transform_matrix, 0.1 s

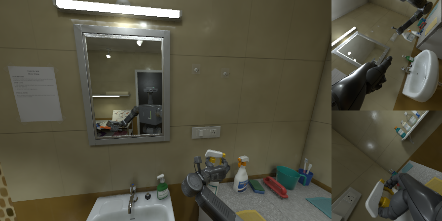R 233 -645 1178, 40 -92 -1, -92 -40 1, 56, tips 13 9 124, 23 79 126, 5 81 126, -10 43 56, -22 42 51. L 431 159 1069, 50 -56 -66, 7 78 -62, 0, tips 69 -93 79, 22 -43 72, 5 -38 68, -11 -38 68, -29 -47 77. Base. Head -46 10. Camera 55 -69 1545, 68 -71 -18, -72 -69 0
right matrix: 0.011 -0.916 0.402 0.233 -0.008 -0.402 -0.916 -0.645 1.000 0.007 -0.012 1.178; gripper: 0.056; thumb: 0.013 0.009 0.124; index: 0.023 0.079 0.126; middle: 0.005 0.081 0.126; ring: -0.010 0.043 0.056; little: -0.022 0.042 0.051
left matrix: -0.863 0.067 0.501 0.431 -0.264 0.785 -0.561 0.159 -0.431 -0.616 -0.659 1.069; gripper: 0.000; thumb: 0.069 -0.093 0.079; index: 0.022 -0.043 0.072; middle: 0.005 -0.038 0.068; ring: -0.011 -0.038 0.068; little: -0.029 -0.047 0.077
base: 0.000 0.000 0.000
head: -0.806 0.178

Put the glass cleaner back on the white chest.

right matrix: 0.004 -0.974 0.228 0.197 -0.004 -0.228 -0.974 -0.677 1.000 0.003 -0.005 1.174; gripper: 0.041; thumb: 0.021 0.026 0.123; index: 0.022 0.074 0.125; middle: 0.005 0.072 0.124; ring: -0.011 0.044 0.056; little: -0.021 0.041 0.051
left matrix: -0.861 0.070 0.504 0.431 -0.263 0.787 -0.558 0.160 -0.435 -0.613 -0.659 1.069; thumb: 0.065 -0.096 0.080; index: 0.023 -0.044 0.068; middle: 0.005 -0.040 0.062; ring: -0.011 -0.039 0.064; little: -0.029 -0.046 0.076
